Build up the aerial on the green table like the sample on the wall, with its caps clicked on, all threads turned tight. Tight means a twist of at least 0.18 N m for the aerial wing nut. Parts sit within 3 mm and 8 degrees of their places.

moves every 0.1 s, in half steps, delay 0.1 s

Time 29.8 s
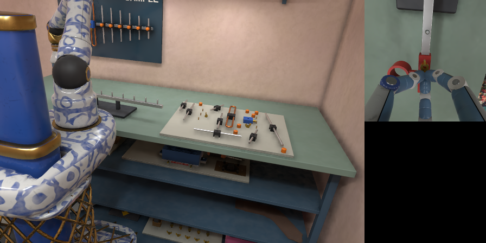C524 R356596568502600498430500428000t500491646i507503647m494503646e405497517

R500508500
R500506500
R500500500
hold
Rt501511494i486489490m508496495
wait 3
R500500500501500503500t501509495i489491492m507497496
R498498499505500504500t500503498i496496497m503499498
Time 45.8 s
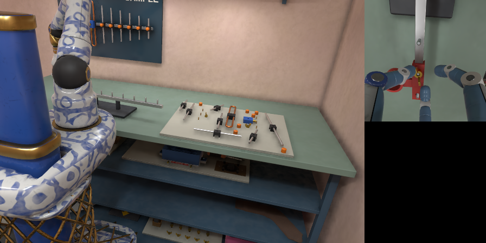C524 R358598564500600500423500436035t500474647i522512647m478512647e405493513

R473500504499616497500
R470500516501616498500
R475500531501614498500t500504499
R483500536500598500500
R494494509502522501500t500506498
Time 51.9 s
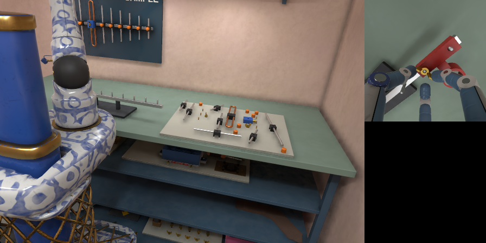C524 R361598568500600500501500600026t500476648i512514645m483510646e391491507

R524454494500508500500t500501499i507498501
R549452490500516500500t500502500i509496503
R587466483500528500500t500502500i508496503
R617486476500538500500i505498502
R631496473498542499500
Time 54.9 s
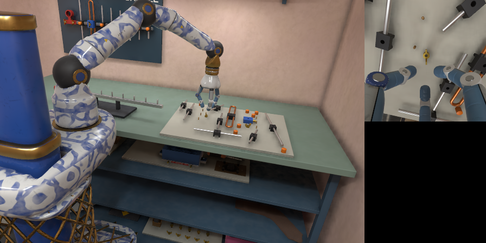C524 R534605532499600499590500457032t500476647i520512647m479512646e464511508

hold
hold
R499502502t500501500i500499500
R499510504500498500500t500506500i496497500m504498500
R500522506
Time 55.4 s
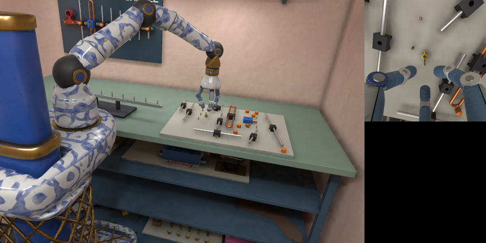C524 R535605532500600500590500457032t500476647i520512647m479512646e464511508

R498534506502498501500t500506500i495497500m504498500
R499538504t500506500i495497500m504498500
R499530502501498498500t500506500i495497500m504498500
R500522500t500506500i495497500m504498500
R498512499500500500500t500506500i495497500m504498500
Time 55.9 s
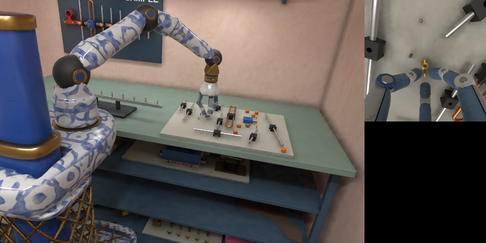C524 R534614533500600500591500459015t500486647i513508647m485509647e466515509

Rt500506500i495497500m504497500
Rt500506500i495497500m504497500
Rt500505500i495497500m504497500
Rt500500499i499499499m505498500
Rm505498500
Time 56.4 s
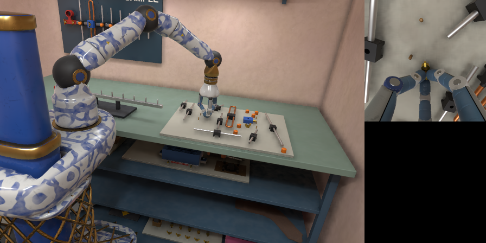C524 R534615533500600500591500459003t500493648i509506648m491505647e466515509

Rm505497500
Rt500507497i492495496m504498497
Rt500512495i487493493m508496494
hold
Ri489492494m508494494
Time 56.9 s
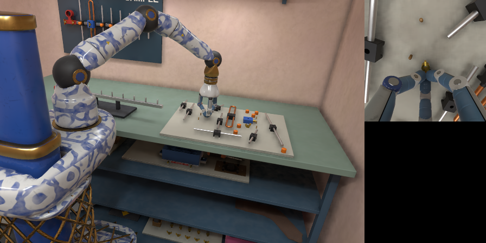C524 R534615533500600500591500459000t500493647i507506647m493505646e466515509

Rt500508496
R500496500
R500482500
R499462502500498500500
R490432503500492500500e476468495
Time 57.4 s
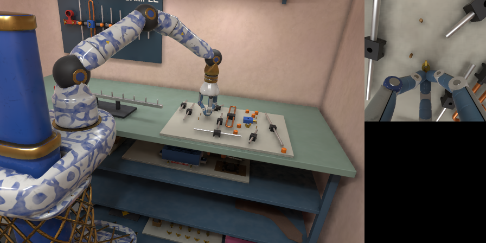C524 R534612533500600500591500459000t500494647i507506647m493504646e465515509

R476406506500484500500
R441402513500462500500t500509495i489490492m508493494
R409414518499438502500t500510495i488489492m510492493
R383440522499422502500t500511494i486489490m511492492
R374464525499414502500t500512494i486489490m512491492
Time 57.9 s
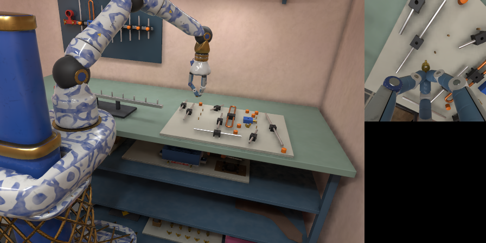C524 R519589536501600501600499493000t500493647i507505647m493504646e453499505

R369482525499412502500
R369494525499410502500
R367498525497410501500m511492492
R369498525497412501500
R369500525499412502500
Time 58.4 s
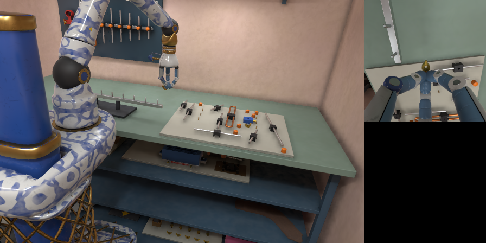C524 R484586543501600500572499569000t500493647i507505647m494504646e434484495

R369500525499410502500
R369500525499410502500
R369500525499412504500i487488490m511491492
R372498524499412504500
R372498524499412502500
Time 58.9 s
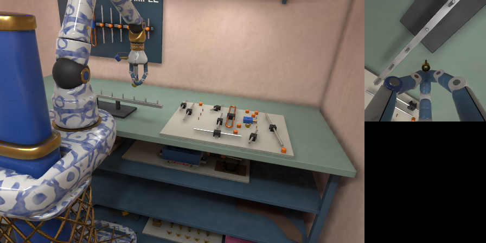C524 R448586550501600500496500600000t500493647i507505647m494504646e423478488

R372500524501414503500
R372500524501414503500
R374500525499414502500
R371500526499412502500
R373500527499412502500
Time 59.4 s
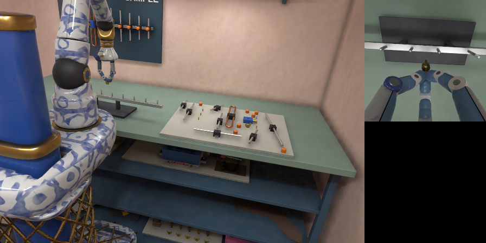C524 R416586557501600500429501570000t500493647i507505647m494504646e416478489

R372500524499414502500
R372500524501414503500
R372500524500414504500
R374502525500414504500
R376502526501414503500
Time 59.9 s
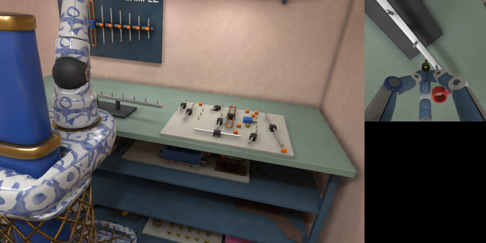C524 R380586564501600500400501494000t500493647i507505647m494504646e409484500

R381500524501418503500t501513493i488488491m510491492
R393500520501426503500
R416500516502442501500e461532532
R437500513502458501500e465526523
R451500509501468503500
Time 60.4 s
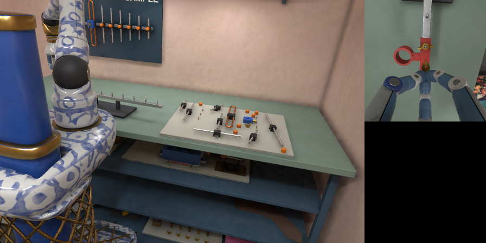C524 R348586570501600500432501426000t500493647i507505647m494503646e399494513

R465500507501476503500
R481500505502486501500
hold
hold
hold
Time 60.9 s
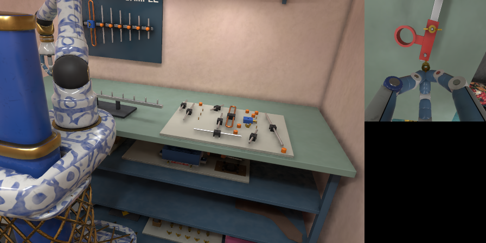C524 R341586571501600500444501417000t500493647i507505647m494503646e395498516

Rt501513493i488487491m509492493
R500500500
R500504500
R502508501m512493492
R503510499
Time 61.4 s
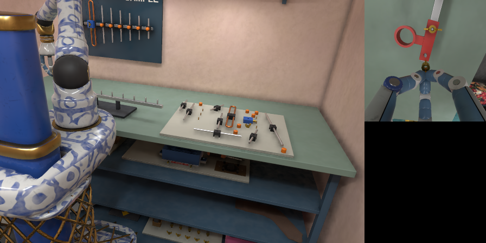C524 R342587571500600501444501417000t500493647i507505647m493503646e395498516

R503510499498500499500
R502510501
R502512501
R503512499
R503510499
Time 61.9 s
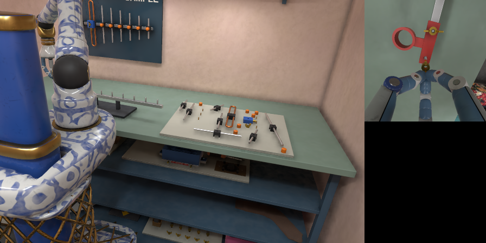C524 R342590571501600500444500417000t500493647i507505647m494504646e394499517

R502510501501500498500
R502510501
R500510500
R501512498
R501512498
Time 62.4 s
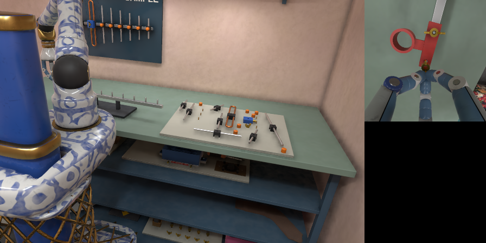C524 R343593572501600500444501417000t500493647i507505647m494504646e394500518

R500510500
R501508503
R502508501
R500508500
R500508500t501513493i488488491m511491492
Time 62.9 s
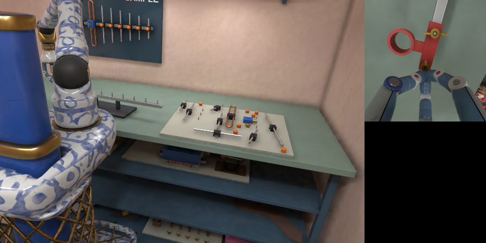C524 R343596572501600500444501417000t500493647i507505647m494504646e394501518

R500506500
R500500500
hold
hold
Rt501513493m511493492
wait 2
R501500498499500502500t501510494i490491493m509494494
R497500497t500504498i496496498m503498498
R497500497501500503500t500499500i501500500m499500500
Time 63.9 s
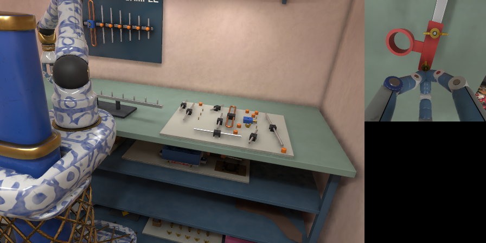C524 R343597571501600500444501417000t500493647i507505647m494504646e394501519

Rt500499500i501501500m499501500
R503500499t500499500i501501500m498501500
R506500500t500499500i502502500m498502500
R512500498t500495499i504502499m495503500
R516498493t500488498i508504499m490505500
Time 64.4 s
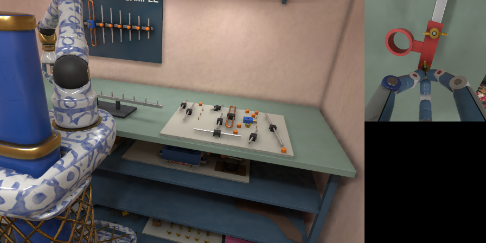C524 R343597571500600501444500417004t500490648i509506648m492505646e395501518

R518498488t500483498i512506499m485508500
R516500483498506499500t500488500i510505500m486509500
R504500480498540499500t500495501m490506500
R490498481501578498500m499501501
R479500487501594498500m503498500
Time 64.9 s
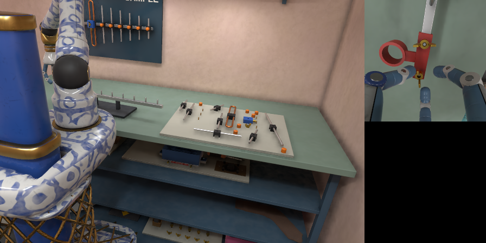C524 R346597568500600500434500425037t500474647i521512646m475515646e396497516

R474500496499596497500t500502499
R472500506498594499500t500503499m503498500
R471500514500592500500t500504499
R477500525501594498500
R484500530501580498500t500505499
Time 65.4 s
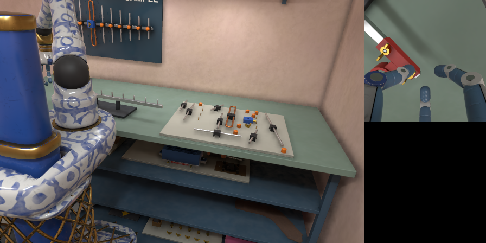C524 R340597568500600500400500504036t500472647i522512647m478513647e387498513

R495494507502508501500t500506498
R511488477501430503500
R526484472501396503500t500505498
R532486480499390502500t500501500
R530492495499390502500t500498501
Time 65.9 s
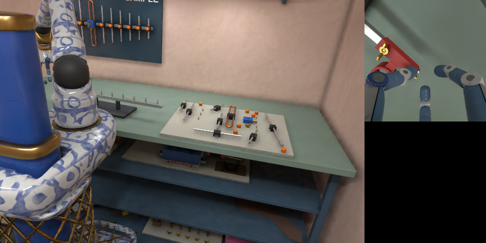C524 R340595567500600501400500492032t500478646i522512647m478512647e389497512

R526498504499390502500t500497501
R517500511500388500500
R508502512500396500500
R501510509500428500500
R499518502
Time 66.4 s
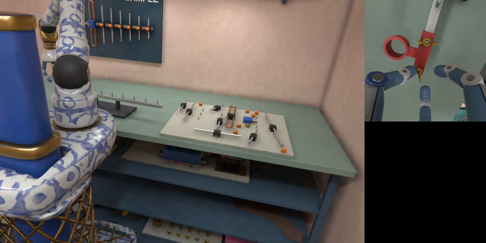C524 R346594568500600500448500415034t500475647i522512647m478512647e398497516

R498514495500536500500
R498506488500590500500
R490500487501612498500
R481500488499616497500
R473500498501616498500
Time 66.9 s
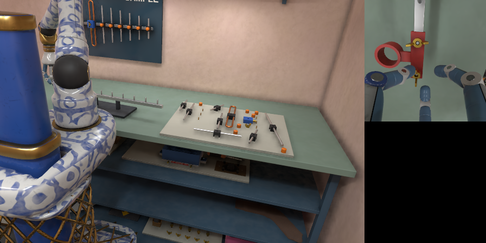C524 R345597567500600500424500435035t500474647i522512647m478512647e395497515

R468500511501616498500t500503499
R468500526500614500500
R477500532500600500500
R493494508500520500500t500505499
R509488478502434501500t500506498
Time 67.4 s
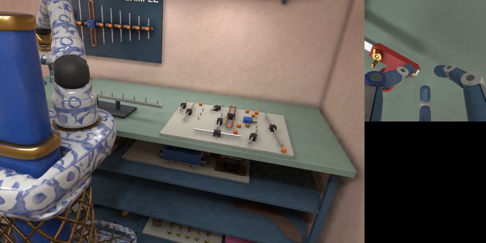C524 R338597571500600500406500534036t500471647i522512647m478512647e384500514

R524484471501396503500t500506498
R532486480499390502500t500501500
R532492495499388502500t500498501e536490501
R526496504499390502500e532500511
R515500510500390500500e529508520
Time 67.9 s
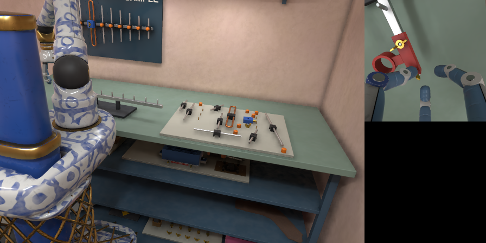C524 R344594566500600501412500452033t500477646i522512647m478512647e393496512

R507504514500396500500e523514524
R503512510499430502500e514514519
R501516503e504510510
R500512494500536500500
R496506488501588498500
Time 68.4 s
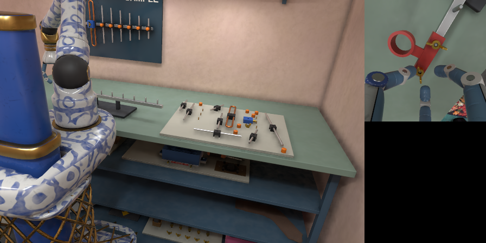C524 R346596569500600500467500406034t500475647i522512647m478512647e398498517

R488500487501610498500
R481500488499616497500
R473500498499616497500
R466500510501614498500
R468500526501614498500t500503499
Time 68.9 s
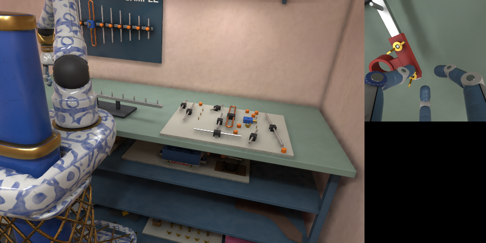C524 R342597567500600500403500474036t500473647i522512647m478512647e390497513

R477500532500600500500t500505498
R493494508500520500500
R511488478501436503500t500507498
R524484471501396503500
R532486480499388502500t500501500
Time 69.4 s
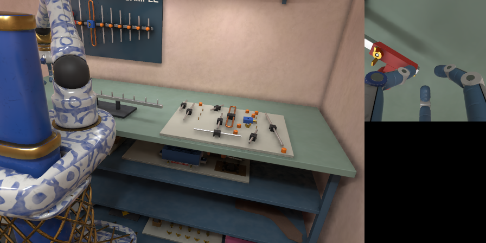C524 R339596569500600500401500513033t500476646i522512647m478512647e386498513

R530492495499390502500t500498501
R526496504499390502500
R515500510499390502500
R506504513500396500500t500499500
R503510510500430500500
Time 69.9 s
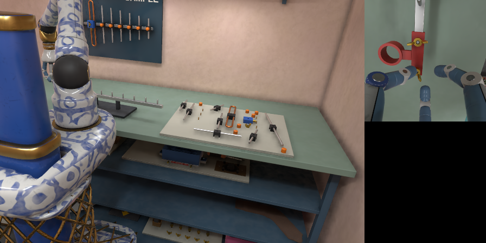C524 R346594567500600500440500420034t500476647i522512647m478512647e397496515

R499516502
R500514496500534500500
R498506488501588498500
R491500486501612498500
R481500488501616498500
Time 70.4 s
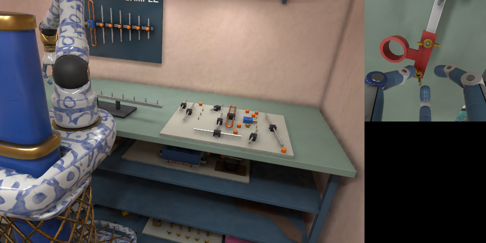C524 R346597568500600500440500420034t500474647i522512647m478512647e396498516

R472500500501614498500
R466500510501614498500
R469500524500616500500t500503499
R477500532500600500500t500505499
R493494508500518500500
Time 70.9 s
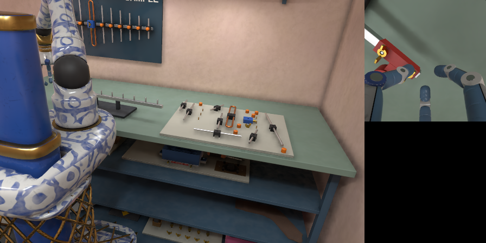C524 R339597569500600500402500518036t500471648i522512647m478512647e385499513

R509488478501434503500t500507498
R524484471501396503500t500506498
R532486480499390502500t500501499e537478493
R530492495499388502500t500498501
R526496504499390502500
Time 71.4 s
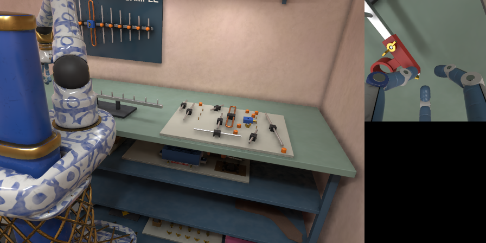C524 R342594566500600500404500471032t500478646i522512647m478512647e390496512

R517500511500390500500
R507502514500398500500t500499500
R501502507500436500500
R501500503
hold
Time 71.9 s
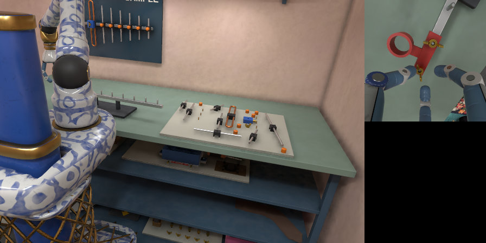C524 R346594568500600500463500407034t500475647i522512647m478512647e398497516

hold
R498508499499494502500
R498516499499498502500
R500514496500542500500
R497506490501590498500
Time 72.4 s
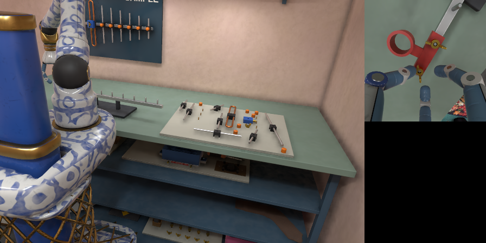C524 R346596568500600500466500406034t500475647i522512647m478512647e398498517

R488500487499610497500
R481502488499614497500
R473500498501614498500
R466500510501616498500t500503499
R468500526501616498500
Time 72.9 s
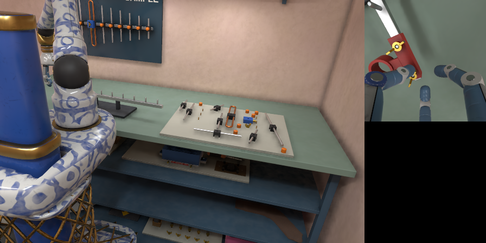C524 R342597567500600500403500475036t500472647i522512647m478512647e389497513

R476500533500598500500t500505499
R494492509500520500500
R511486478501436503500t500507498
R524484471501396503500
R530486478499388502500t500501500
